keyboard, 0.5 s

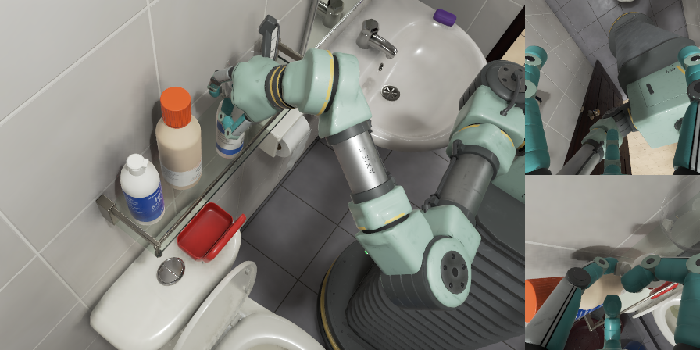R -7 658 490, -58 70 42, 70 69 -19, 9, tips 0 0 146, 16 9 109, -17 10 108. L 553 450 113, 0 100 0, -81 0 59, 142, tips 0 82 147, 71 -41 147, -71 -41 147. Camera 1955, 9 88 46, 100 -10 0

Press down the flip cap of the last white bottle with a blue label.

R> d23 r4 w3
